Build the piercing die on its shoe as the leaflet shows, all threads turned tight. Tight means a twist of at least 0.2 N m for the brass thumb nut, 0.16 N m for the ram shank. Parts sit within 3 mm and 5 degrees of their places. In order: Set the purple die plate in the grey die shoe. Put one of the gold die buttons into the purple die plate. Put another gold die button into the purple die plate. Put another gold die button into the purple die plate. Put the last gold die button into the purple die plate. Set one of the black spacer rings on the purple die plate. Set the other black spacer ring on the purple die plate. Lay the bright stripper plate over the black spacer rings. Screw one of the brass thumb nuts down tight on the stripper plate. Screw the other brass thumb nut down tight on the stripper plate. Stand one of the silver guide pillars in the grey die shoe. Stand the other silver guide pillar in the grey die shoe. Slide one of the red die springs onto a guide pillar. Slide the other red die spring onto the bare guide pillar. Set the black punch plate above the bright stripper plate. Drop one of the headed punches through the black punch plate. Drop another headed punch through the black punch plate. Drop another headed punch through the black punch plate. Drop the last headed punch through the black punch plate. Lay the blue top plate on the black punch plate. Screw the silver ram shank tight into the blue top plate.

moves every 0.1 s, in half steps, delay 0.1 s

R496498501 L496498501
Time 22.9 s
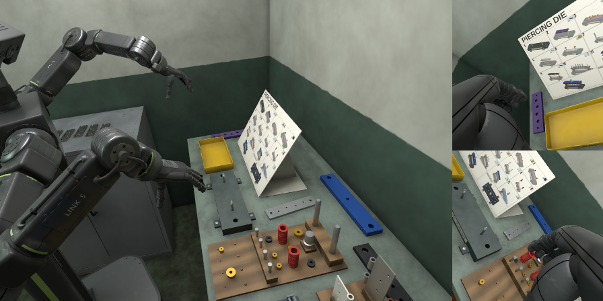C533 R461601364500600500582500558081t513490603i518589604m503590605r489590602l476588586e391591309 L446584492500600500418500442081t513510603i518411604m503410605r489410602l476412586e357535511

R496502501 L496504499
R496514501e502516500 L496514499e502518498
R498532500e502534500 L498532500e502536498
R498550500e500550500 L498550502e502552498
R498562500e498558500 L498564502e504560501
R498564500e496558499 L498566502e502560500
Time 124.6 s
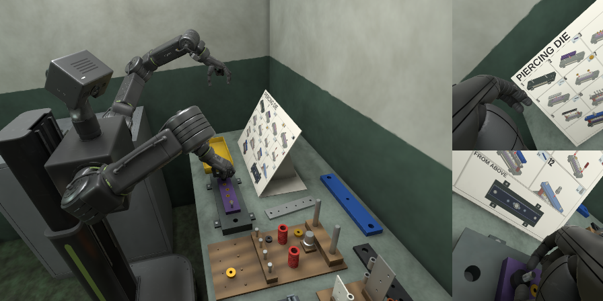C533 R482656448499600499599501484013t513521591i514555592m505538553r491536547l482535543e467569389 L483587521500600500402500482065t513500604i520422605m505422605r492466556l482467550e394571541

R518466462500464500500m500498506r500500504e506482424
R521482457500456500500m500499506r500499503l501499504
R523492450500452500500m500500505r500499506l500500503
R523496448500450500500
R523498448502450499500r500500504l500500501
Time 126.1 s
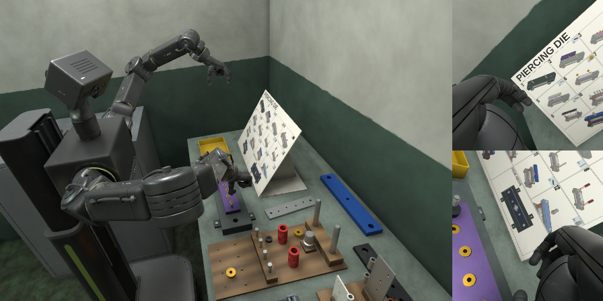C533 R497651420500600499570501571020t513516591i514562592m505536562r492534555l482533550e466578335 L483587521500600500402500482065t513500604i520422605m505422605r492466556l482467550e394571541

R525500447501450498500e479536448
R525500447501450498500
R525500449499450498500
R525502447500448500500
R525500449500448500500
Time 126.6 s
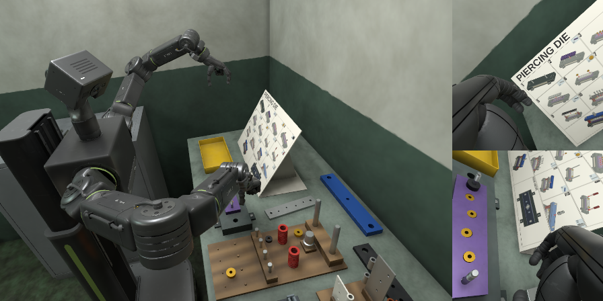C533 R503651409500600499538500593020t513516591i514562592m505536562r492534555l482533550e461588323 L483587521500600500402500482065t513500604i520422605m505422605r492466556l482467550e394571541

R525500447500448500500
R523500450500450500500
R523500448500450500500
R523500450500450500500
R525500449502450499500
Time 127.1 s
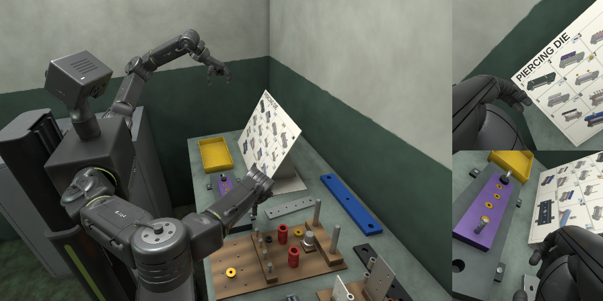C533 R507652399500600499506501600020t513516591i514562592m505536562r492534555l482533550e461595321 L483587521500600500402500482065t513500604i520422605m505422605r492466556l482467550e394571541

R525500449500450500500e518514520
R523502450500450500500e519506524
R522504452500450500500e523500531
R521512455499452498500
R518520462499456498500
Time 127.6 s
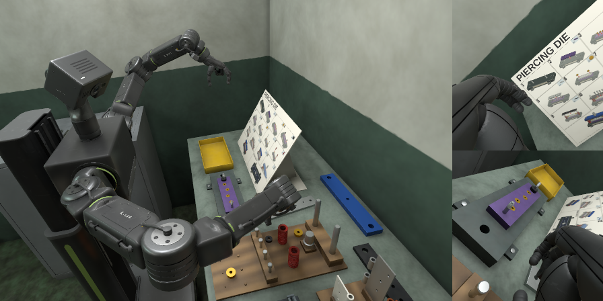C533 R513652388500600500467500595020t513516591i514562592m505536562r492534555l482533550e465598325 L483587521500600500402500482065t513500604i520422605m505422605r492466556l482467550e394571541

R513532472499470498500
R507538481
R503534489
R500522494
hold
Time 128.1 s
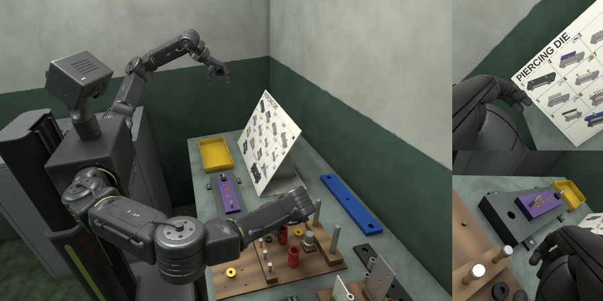C533 R516659383500600500452500588020t513516591i514562592m505536562r492534555l482533550e467602327 L483587521500600500402500482065t513500604i520422605m505422605r492466556l482467550e394571541

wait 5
R498498501
hold
hold
R496520501
R496542501501500502500
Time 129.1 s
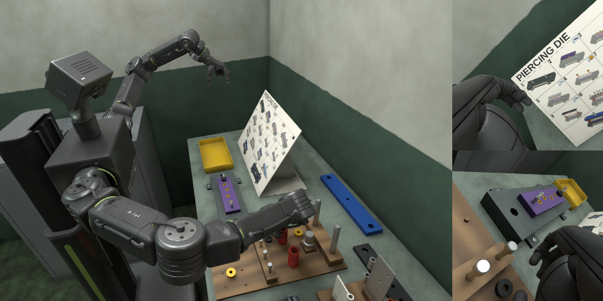C533 R516660383501600500452500588020t513516591i514562592m505536562r492534555l482533550e467602328 L483587521500600500402500482065t513500604i520422605m505422605r492466556l482467550e394571541

R496558501
R498556501e508522512
R498540499
R498522499t501503500i501497500
R498510499t501505500i501495500
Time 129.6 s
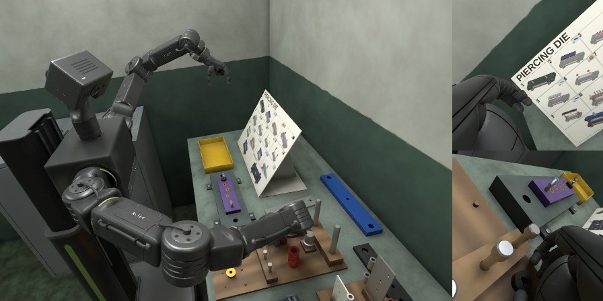C533 R516670383499600500452499588019t513517591i514561592m505536562r492534555l482533550e468606329 L483587521500600500402500482065t513500604i520422605m505422605r492466556l482467550e394571541

hold
R499502498t500503500i500495500
R501500496t500502500i500495500
Rt500502500i500495500
Rt501502500i501495500
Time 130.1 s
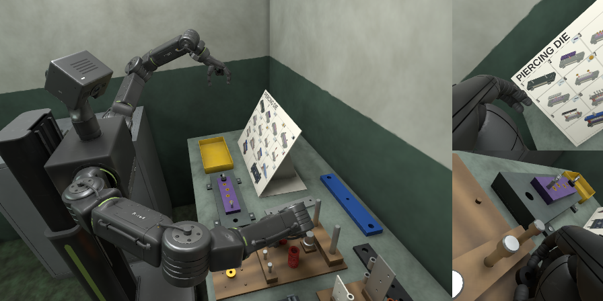C533 R516671383500600500452499588011t514522591i515554592m505536562r492534555l482533550e468607329 L483587521500600500402500482065t513500604i520422605m505422605r492466556l482467550e394571541

Rt500500499i500499500
Rt500502498i500498498
Rt500505497i501496497m500500498r500500498l501501498
Rt500506498i501494497m500500497
Rr500500497
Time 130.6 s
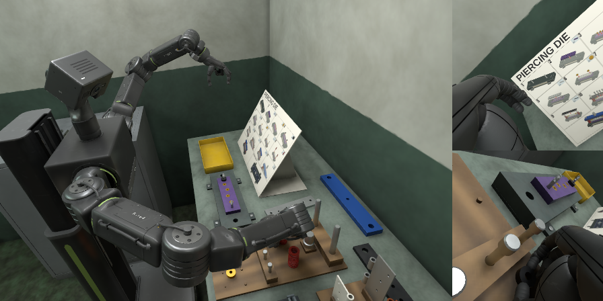C533 R516671383500600500452499588009t514524590i515553591m505536560r492534554l482533548e468607329 L483587521500600500402500482065t513500604i520422605m505422605r492466556l482467550e394571541

Rt500505498i501492497m500500497l500500498
Rt500506498m500500497r500500498
Rr500500498l500500498
R498496499m500500497r500500498l500500498
R498494499
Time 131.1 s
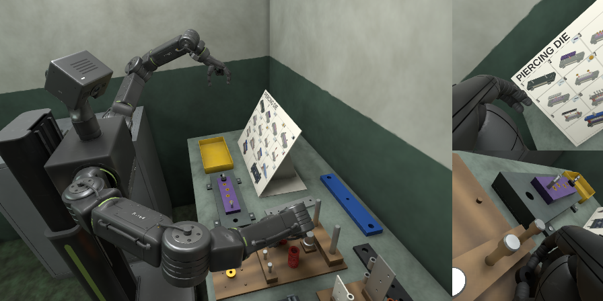C533 R516671383500600500452499588008t515524590i515553592m505536557r492534551l482534546e468607329 L483587521500600500402500482065t513500604i520422605m505422605r492466556l482467550e394571541

R498480501m500500498r500500498l500501498
R497460503
R492440508500502500500m500501498r500501498
R481430516500508500500
R475436522500520500500
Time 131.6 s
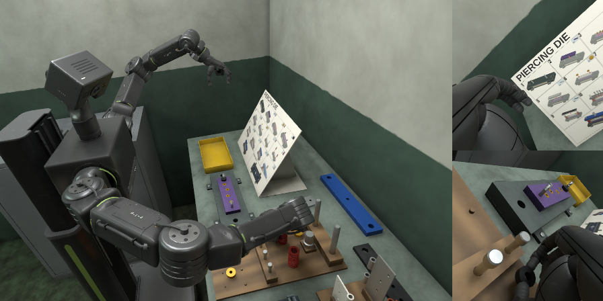C533 R515663384500600500453500589009t515524590i515553592m505537553r492534548l482535544e467604327 L483587521500600500402500482065t513500604i520422605m505422605r492466556l482467550e394571541

R473450524500532500500e480468472
R473464524500542500500r500501499l500501499
R474476526500548500500
R471482529500550500500
R467486530500550500500
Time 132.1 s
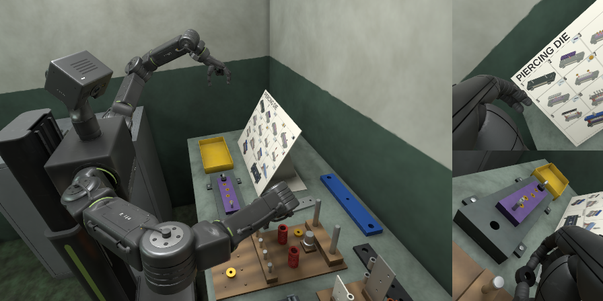C533 R510655389500600499480501598009t515524590i515553592m505537553r492535547l482536543e461598321 L483587521500600500402500482065t513500604i520422605m505422605r492466556l482467550e394571541

R465486532502548499500
R464488535502548499500
R464488535502548499500e481474484
R464488535502550501500e485470490
R464488535502550501500e489464497
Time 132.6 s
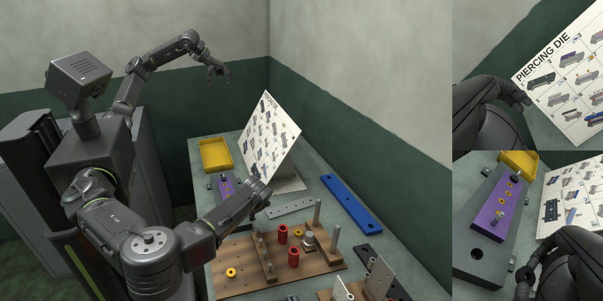C533 R503653396500600500515500599009t515524590i515553592m505537553r492535547l482536543e457594316 L483587521500600500402500482065t513500604i520422605m505422605r492466556l482467550e394571541

R464490535501550502500
R462490535500550500500
R464488535500550500500e502480508
R464488535502550499500
R464488535502550499500
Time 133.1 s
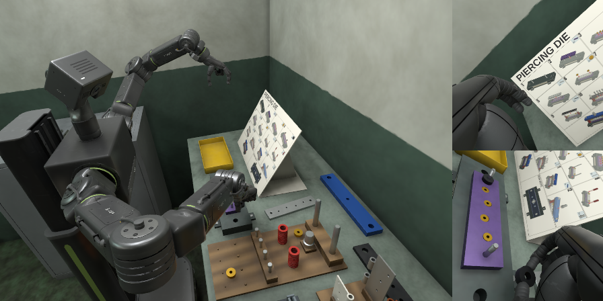C533 R496651403500600499549500587009t515524590i515553592m505537553r492535547l482536543e456588317 L483587521500600500402500482065t513500604i520422605m505422605r492466556l482467550e394571541

R466490534502550499500
R468494534500548500500
R473502528500542500500
R479512522502530499500
R485516513502518499500
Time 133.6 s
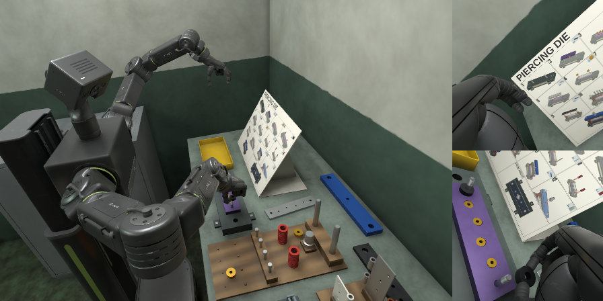C533 R490651410500600500573500568009t515524590i515553592m505537553r492535547l482536543e460586322 L483587521500600500402500482065t513500604i520422605m505422605r492466556l482467550e394571541

R491514507
R494508502
hold
hold
hold
R499504496501500496500
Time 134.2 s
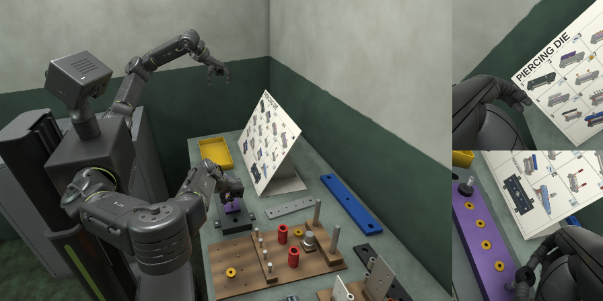C533 R489653411500600500576499565009t515524590i515553592m505537553r492535547l482536543e461587323 L483587521500600500402500482065t513500604i520422605m505422605r492466556l482467550e394571541

R501506496502500491500
R501506496
R499506496
R498508499
R498512499
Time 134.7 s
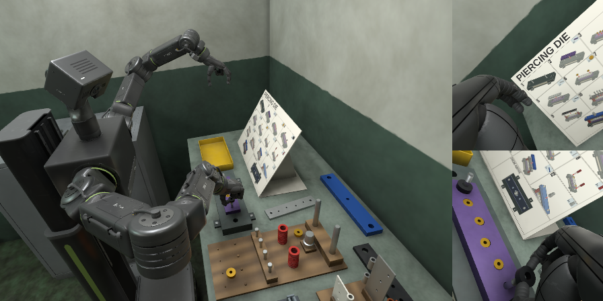C533 R490654410504600501576496565009t515524590i515553592m505537553r492535547l482536543e461589322 L483587521500600500402500482065t513500604i520422605m505422605r492466556l482467550e394571541

R498520501
R499528498
R498530499e508512506
R498526499
R498516499
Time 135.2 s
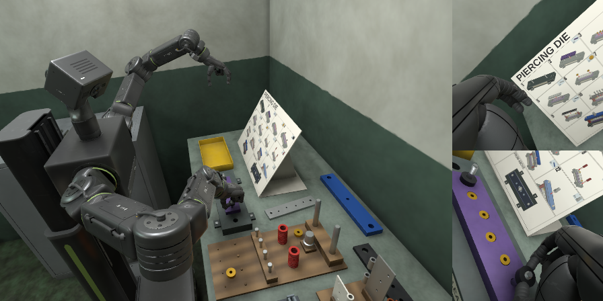C533 R489659410504600501575496566009t515524590i515553592m505537553r492535547l482536543e462591323 L483587521500600500402500482065t513500604i520422605m505422605r492466556l482467550e394571541

hold
R499502498
hold
hold
Ri502491496r500501499
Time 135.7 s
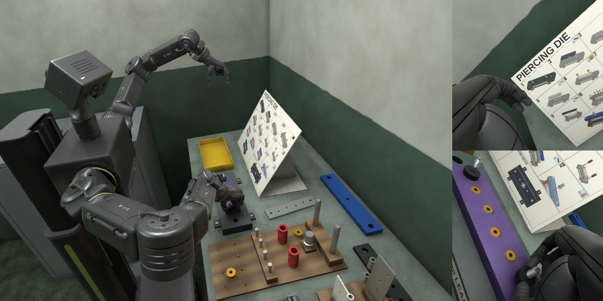C533 R489660410504600501575496565009t515524590i515553592m505537553r492535547l482536543e463592323 L483587521500600500402500482065t513500604i520422605m505422605r492466556l482467550e394571541

Rt499504499i501493497
Rt500501500i501498499r499500500
R498500501t500499500i500501500r500499501
Rt500499500i500502500
Rt500498500
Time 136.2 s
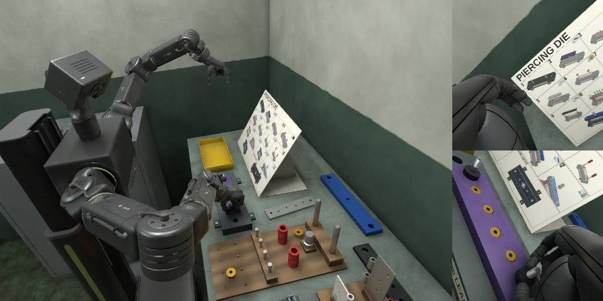C533 R489661411504600501575496565010t515523591i515554592m505537553r492535547l482536543e463592324 L483587521500600500402500482065t513500604i520422605m505422605r492466556l482467550e394571541

R499486498t500497500i500502500
R499474498t499494501i499506500m500500501r500500501l500499501
R498464499t499495500i499507500m500499505r500499503l501498502
R498466499m500498506l500499502
R498476499m500499506r500499506l501499505
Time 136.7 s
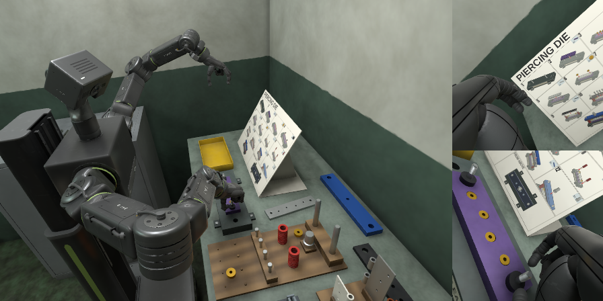C533 R489656410504600501576496565019t514517591i514561592m505536557r492534550l482534544e462590323 L483587521500600500402500482065t513500604i520422605m505422605r492466556l482467550e394571541

Rm500500505l500499504
Rl500499502
Rr500500502l500500501
Rl500500501
Rl500500502
Ri500501501m500500501
Rt501496506i500506508m499501510
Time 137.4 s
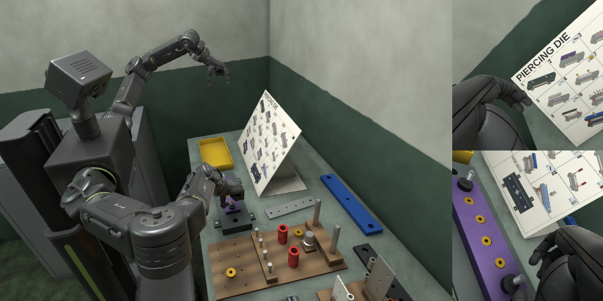C533 R490655410504600501575496565020t513516591i514562592m505536562r492534555l482533550e461589323 L483587521500600500402500482065t513500604i520422605m505422605r492466556l482467550e394571541

Rt501487513i501517513m499510528
Rt500478512i504521511m499535540
Rt500478506i506519504m501547533
Rt499486501i503508500m501543515
Rt499493499i503504499m501525502
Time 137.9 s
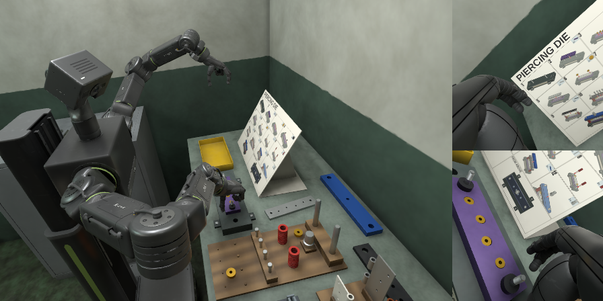C533 R490655410504600501575496565079t514492604i518588605m505579606r492534555l482533550e461589323 L483587521500600500402500482065t513500604i520422605m505422605r492466556l482467550e394571541

hold
hold
R506498500500496500500t500506501i500494501m500494500
R518496499499488498500t500511501i500488501m500488500
R535494501499476498500t500512501i500488501
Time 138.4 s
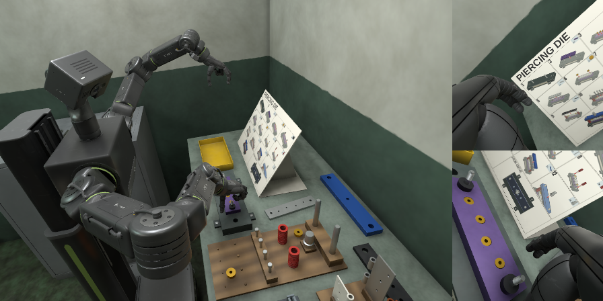C533 R491654411504600501574496567075t513495604i520582606m505583606r492534555l482533550e461589323 L483587521500600500402500482065t513500604i520422605m505422605r492466556l482467550e394571541

R552492500499468496500t499507501i500496500m500499500e500482508
R565492501497460497500t500506501i500499500m500499500r500500499
R573490500496456495500t500501500m500498500r499500500e509486518
R575488500496454495500t500501499i500497499m500496499e516508519
R575488500498454494500t500501499i500497500m500495500r500500501
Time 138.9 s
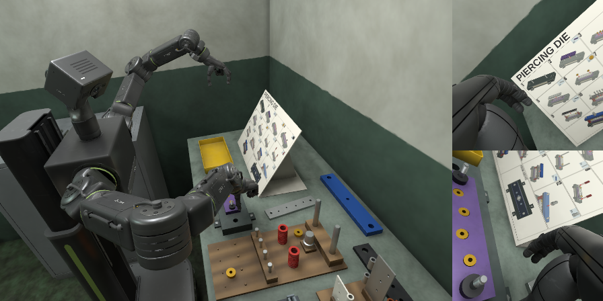C533 R504653411506600500553497585061t513503605i520576606m505577605r491534555l482533550e462586325 L483587521500600500402500482065t513500604i520422605m505422605r492466556l482467550e394571541

R577488499498452494500t500499500i500501500m500499500
R577490499498452494500t500506500i500497500m500496500r500500499l501500499
R575490502498452494500t500502500i500499500m500499500r500500499l501500500
R573490502498452494500t500507500i500496500m500497500l501500499
R573490502496452495500t500498500i501500500m500501500r500500501l500500501
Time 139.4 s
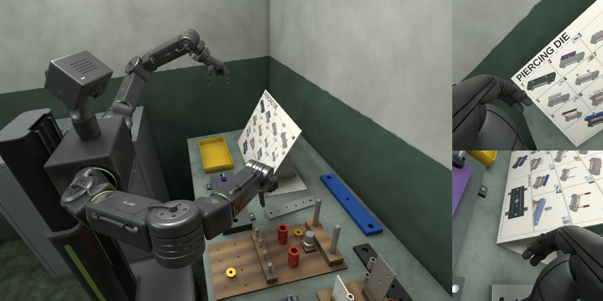C533 R520651411509600501522497598054t513507605i520573605m505573605r492534555l482533549e468594331 L483587521500600500402500482065t513500604i520422605m505422605r492466556l482467550e394571541

R573490500496452495500m500501500
R572494505496452495500i500501500m500501500
R569500508498452494500
R560510514498454494500
R551518519498456494500e530528608
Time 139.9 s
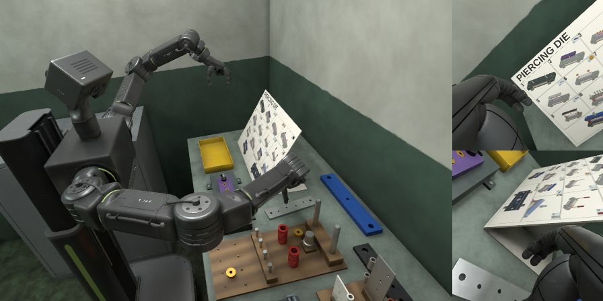C533 R535651413511599502488499599056t513505605i520573605m505574605r492534556l482533550e475602346 L483587521500600500402500482065t513500604i520422605m505422605r492466556l482467550e394571541

R537522521498464494500e521522598
R524518518500474494500e514512581 Le502500499
R511512511501484496500
hold
hold
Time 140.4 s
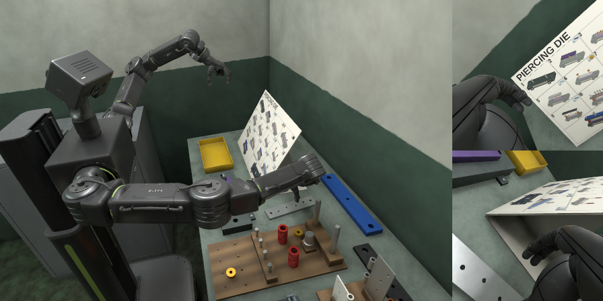C533 R540654416513599505469500595056t513505605i520574605m505574605r492534556l482533550e479604360 L483587521500600500402500482065t513500604i520422605m505422605r492466556l482467550e394571541

hold
hold
R497514497
R497532497
R497554497500502500500
R497566497
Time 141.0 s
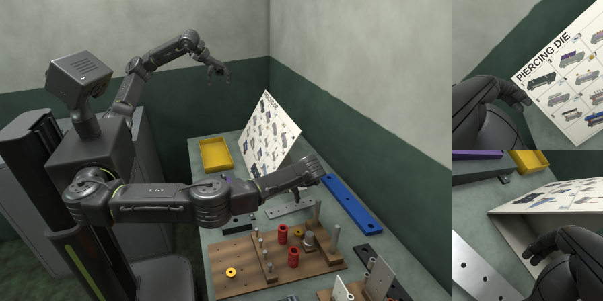C533 R541657416513599504469500595056t513505605i520574605m505574605r492534556l482533550e479607361 L483587521500600500402500482065t513500604i520422605m505422605r492466556l482467550e394571541

R497562497499502498500
R497552497
R497532497
R497518497t500502500i500498500m500497500
R498508499t500504500i500496500m500495500
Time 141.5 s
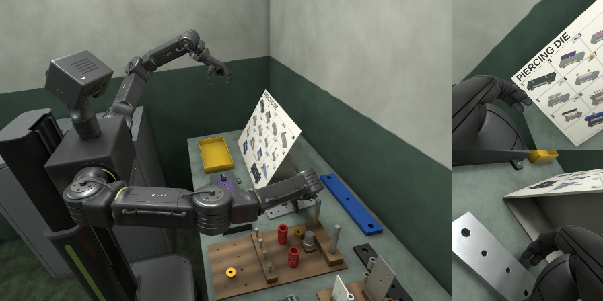C533 R541668416514599504470500595056t513505605i520573605m505574605r492534556l482533550e478612361 L483587521500600500402500482065t513500604i520422605m505422605r492466556l482467550e394571541

Rt500504500i500496500m500495500
Rt500504500i500495500m500495500
Rt500504500i500495500m500495500
Rt500504500i500495500m500495500
Rt500499500i500495500m500495500
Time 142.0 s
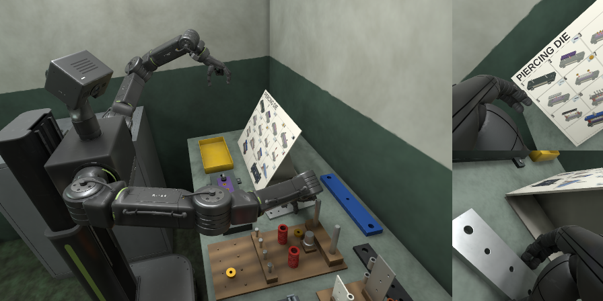C533 R541669416514599504470500595045t513510605i520568605m505566605r492534556l482533550e478613362 L483587521500600500402500482065t513500604i520422605m505422605r492466556l482467550e394571541

Ri500495500m500495500
Ri500495500m500500499
Ri500494500m500501500
hold
Rt500501500i500499500m500499500
R497502497t500513499i499494499m500494499r500500498l500500499
Rt501524496i499488497m500489497l500500498
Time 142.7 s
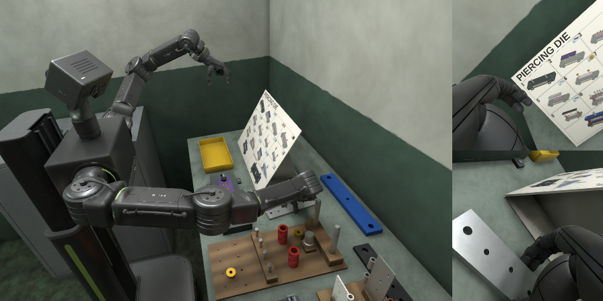C533 R541669416514599504470500595043t513509605i520564606m505565605r492534556l482533550e478613362 L483587521500600500402500482065t513500604i520422605m505422605r492466556l482467550e394571541

Rt502530492i498484495m500486495r500500497l501500498
Ri499484496l501500498
Rt503530492i499482496m499484495r500500498l501500498
Rr500500498
Rr500500498l500500498
Rr500500498l500500498
R497500497
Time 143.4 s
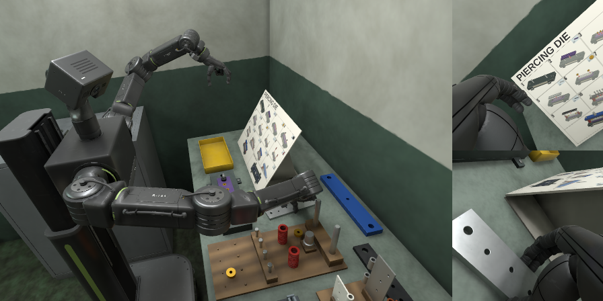C533 R541669416514599504470500595038t513512605i520562605m505562605r492533550l482533545e478613362 L483587521500600500402500482065t513500604i520422605m505422605r492466556l482467550e394571541

R497496497r500500498l500501498
R495488497498502501500
R491472496498504501500
R482460495500512500500r500501499l500501499e494466456
R467452493499526498500
R452450491500538500500
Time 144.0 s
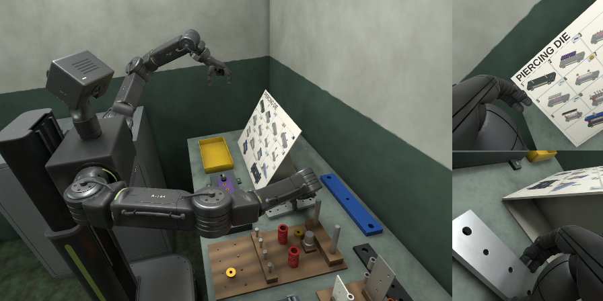C533 R539665415514599502476501597038t513511605i521562606m505562605r492534548l482535544e478608355 L484587521500600500402500482065t513500604i520422605m505422605r492466556l482467550e394571541

R443454491500544500500
R439456490502546499500t502531491m500486495r500501499l500500499
R440460492502548499500
R440460492502548501500e470436444
R440460492502548501500e470426459
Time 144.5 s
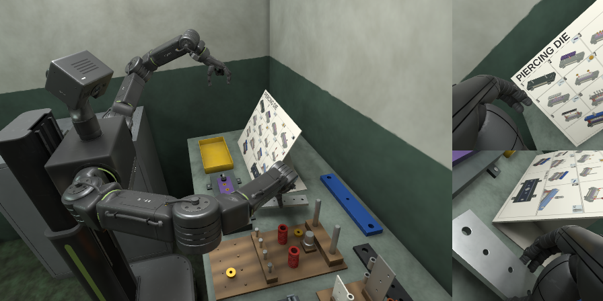C533 R527657413515599498509501600038t513511605i521562606m506562605r492535547l482535543e472596338 L483587521500600500402500482065t513500604i520422605m505422605r492466556l482467550e394571541

R438460492502548501500r499501499e471426469
R438462494501548502500e473434476
R439466498501548502500e476450482
R442468502501548502500e482466488
R446472507501548502500
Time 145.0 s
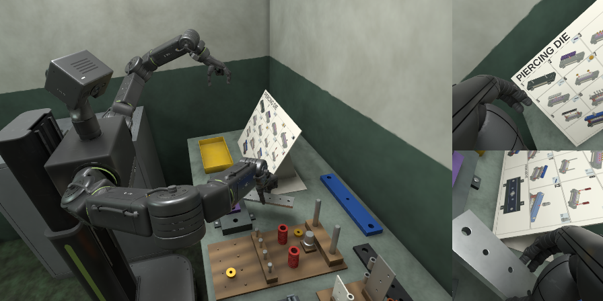C533 R515651412513599493542501591038t513511604i521562606m506562605r491536547l481535542e466583332 L483587521500600500402500482065t513500604i520422605m505422605r492466556l482467550e394571541

R447474511500548500500
R448478514500548500500
R449480518502548499500
R450482522502548499500
R451486526502548499500
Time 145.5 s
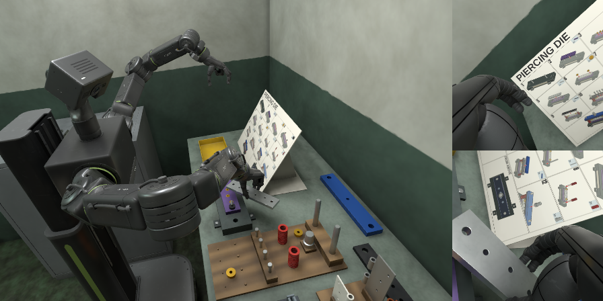C533 R505647415510599490570500572038t513511604i521562606m506562605r491536547l481535542e465579334 L483587521500600500402500482065t513500604i520422605m505422605r492466556l482467550e394571541

R452488530500548500500
R454492536500548500500
R455494540500548500500e520474580
R454498544500548500500e519470590
R457500545500546500500e513466598
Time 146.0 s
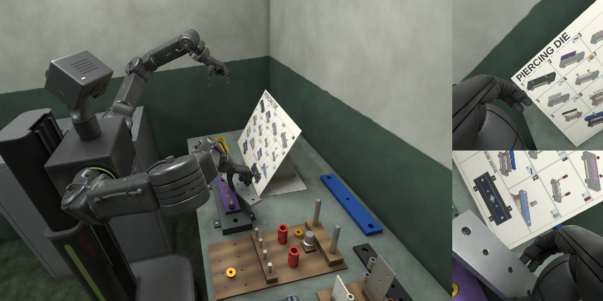C533 R497646422507599487588500547038t513511604i521562606m506562605r491536547l481535542e468576343 L483587521500600500402500482065t513500604i520422605m505422605r492466556l482467550e394571541

R458502545500544500500e508464602
R467502538500538500500e499464594
R475500528500528500500e493468572
R483498515500518500500e493476548
R490496507e494486524
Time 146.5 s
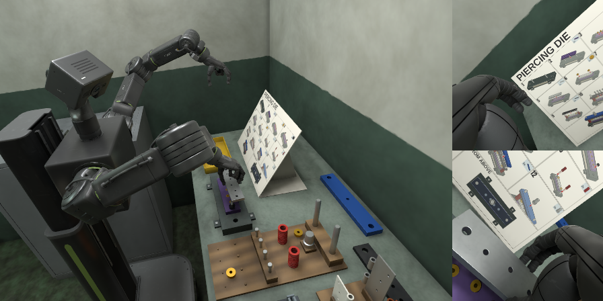C533 R489647430503599486598500520038t513511604i521562606m506562605r491536547l481535542e469567364 L483587522500600500402500482065t513500604i520422605m505422605r492466556l482467550e394571541

Re497494511
hold
hold
hold
R488500495502502499500t503531491e497494503
R479504491504502499500e493488506
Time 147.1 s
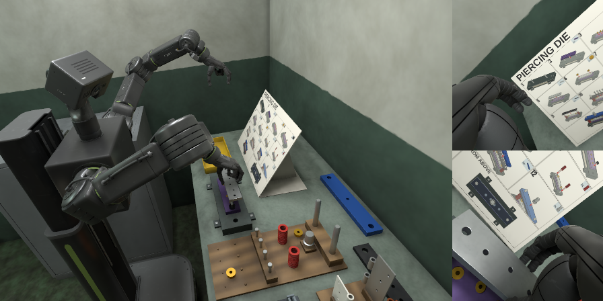C533 R489647431503599486598500519038t513511604i521562606m506562605r491536547l481535542e469567366 L483587521500600500402500482065t513500604i520422605m505422605r492466556l482467550e394571541

R477506492e492484508
R484504494e491484513
R493504498e495490512
R498502499e498496507
R499504498e500502506
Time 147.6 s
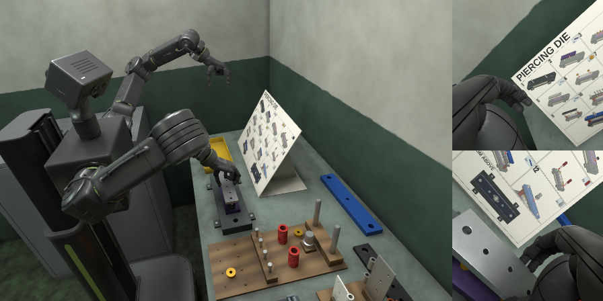C533 R486649430503599487598499518038t514511604i521562606m506562605r491536547l481535542e467564368 L483587521500600500402500482065t513500604i520422605m505422605r492466556l482467550e394571541

R499504498
R499502498
R499500498
R498498499
R496498499
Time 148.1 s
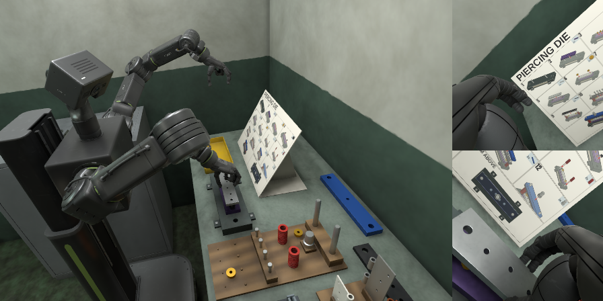C533 R486651430503599487598499518038t514511604i521562606m506562605r491536547l481535542e468564368 L483587521500600500402500482065t513500604i520422605m505422605r492466556l482467550e394571541

R495496497
R495496495
R497496497
R499496498
hold
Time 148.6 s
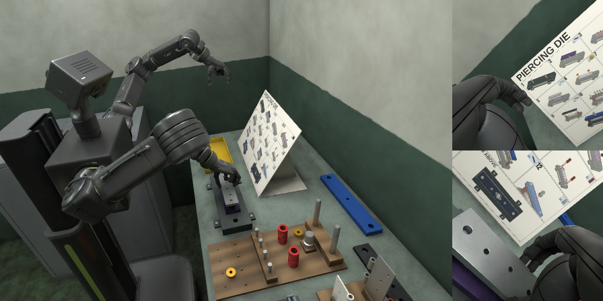C533 R486651430503599487598499518038t514511604i521562606m506562605r491536547l481535542e468565368 L483587521500600500402500482065t513500604i520422605m505422605r492466556l482467550e394571541

hold
hold
R498506499
R498516499
R499516498
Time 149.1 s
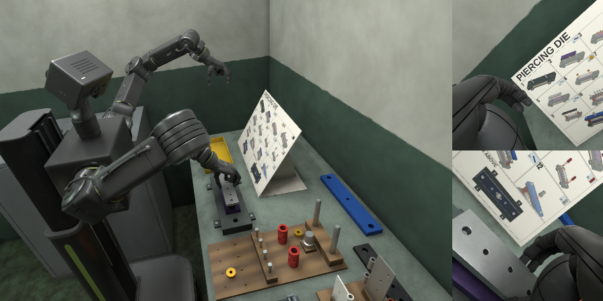C533 R486652430503599487598499518038t514511604i521562606m506562605r491536547l481535542e468566369 L483587521500600500402500482065t513500604i520422605m505422605r492466556l482467550e394571541

R502510499
R500500500
R498498501
R496496499
R495498497
R496498495
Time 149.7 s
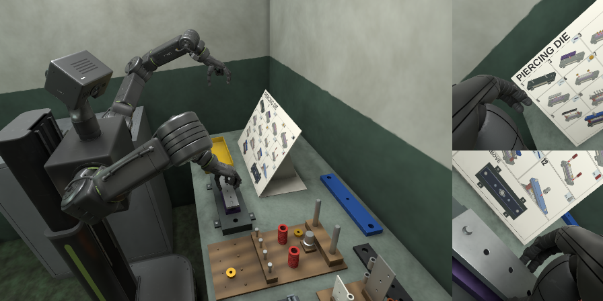C533 R486654430503599487598499518038t513511604i521561606m506562605r491536547l481535542e469567369 L483587521500600500402500482065t513500604i520422605m505422605r492466556l482467550e394571541

R498498494
R499502496
R499510498t502524495i498488497m499489497
Rt500508499i499496499m500496499
R498502499t500499500i500501500m500501500
